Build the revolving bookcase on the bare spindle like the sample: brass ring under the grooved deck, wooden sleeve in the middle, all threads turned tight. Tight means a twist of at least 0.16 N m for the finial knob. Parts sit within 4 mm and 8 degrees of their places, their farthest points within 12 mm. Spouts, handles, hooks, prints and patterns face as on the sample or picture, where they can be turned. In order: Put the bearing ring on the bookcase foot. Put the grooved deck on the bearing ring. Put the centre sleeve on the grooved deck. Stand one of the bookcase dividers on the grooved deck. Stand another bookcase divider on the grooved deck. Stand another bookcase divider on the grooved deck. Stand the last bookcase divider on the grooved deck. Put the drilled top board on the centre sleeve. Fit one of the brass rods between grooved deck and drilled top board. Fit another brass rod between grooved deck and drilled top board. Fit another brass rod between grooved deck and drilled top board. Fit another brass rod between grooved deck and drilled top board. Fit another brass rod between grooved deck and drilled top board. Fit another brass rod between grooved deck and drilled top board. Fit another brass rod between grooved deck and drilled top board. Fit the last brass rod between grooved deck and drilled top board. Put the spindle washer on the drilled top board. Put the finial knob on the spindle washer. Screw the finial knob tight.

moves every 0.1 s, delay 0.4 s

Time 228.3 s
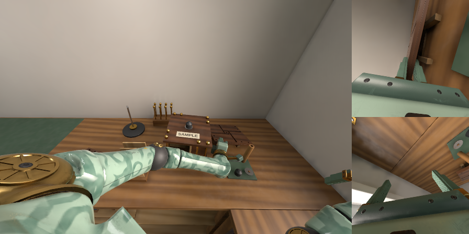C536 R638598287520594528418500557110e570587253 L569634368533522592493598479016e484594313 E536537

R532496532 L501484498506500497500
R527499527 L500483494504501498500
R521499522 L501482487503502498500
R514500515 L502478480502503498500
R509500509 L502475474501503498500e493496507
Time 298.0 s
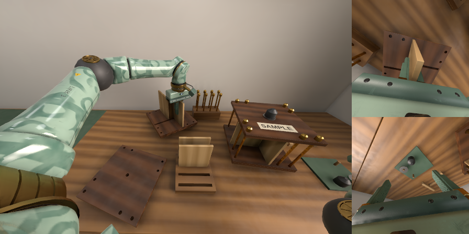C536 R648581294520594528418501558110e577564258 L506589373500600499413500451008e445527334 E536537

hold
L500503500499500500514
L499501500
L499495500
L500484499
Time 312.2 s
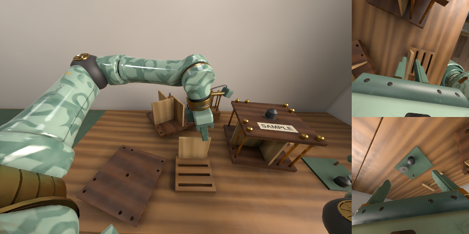C536 R648581294520594528418501558110e577564258 L528578321524597500500500400022e443526333 E536537

L500516499
L499511499
L499506499
hold
hold
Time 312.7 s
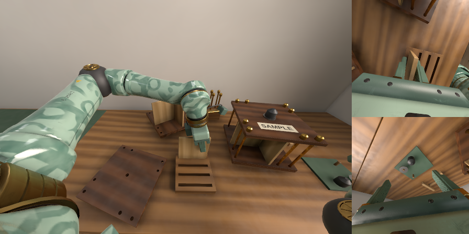C536 R648581294520594528418501558110e577564258 L528594321524597500500500400022e444533335 E536537

L500499500500500500478
hold
hold
hold
L500499499
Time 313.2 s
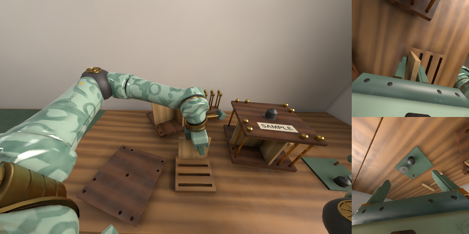C536 R648581294520594528418501558110e577564258 L528597321524597500500500400022e444535335 E536537

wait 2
L500492499
L500486500
L500483502
L502484505501499499500
L506482514501498499500
L510480524502496499500
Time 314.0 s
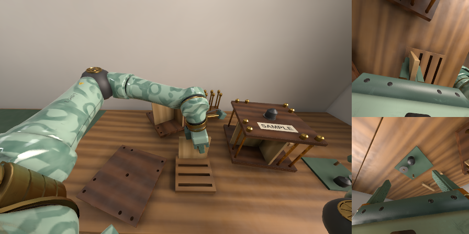C536 R648581294520594528418501558110e577564258 L528596321524597500500500400008e444534335 E536537

L512476535503495498500
L512473543503494497500
L514470546504494497500
L516468546504493497500
L513469548504493497500
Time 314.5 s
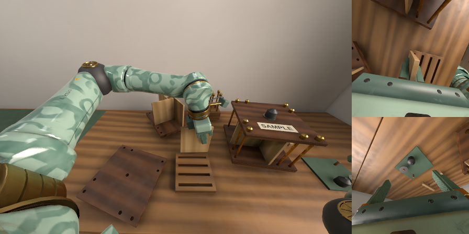C536 R648581294520594528418501558110e577564258 L531587327525597502503501400008e445530334 E536537

L507471550504492497500
L501472551504492497500
L497471552504492497500
L493471551504492497500
L489471550505492497500
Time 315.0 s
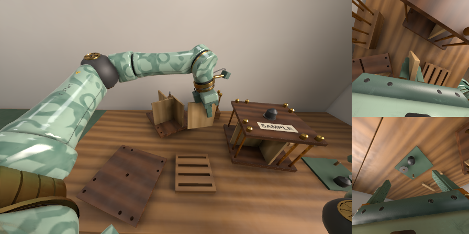C536 R648581294520594528418501558110e577564258 L537574348529595509513505401008e450525333 E536537

L484474550505491497500
L479480551504490498500
L475491550502491499500
L474501548501493499500
L473515535499493500500
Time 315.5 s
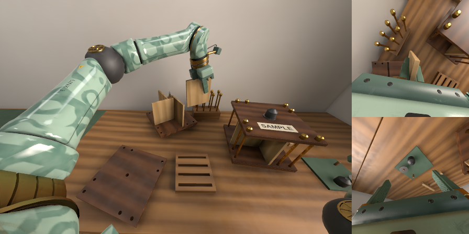C536 R648581294520594528418501558110e577564258 L536558378532593519528510405008e456520332 E536537

L473528520497493502500
L475541508494494504500
L479548501492495504500
L483547496491496505500
L485539494492498504500
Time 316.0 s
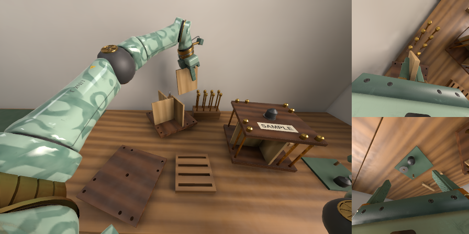C536 R648581294520594528418501558110e577564258 L524556401531592525542511410008e463522331 E536537

L489527492494499503500
L492518491496499502500
L494510490
L496505490
L498501493
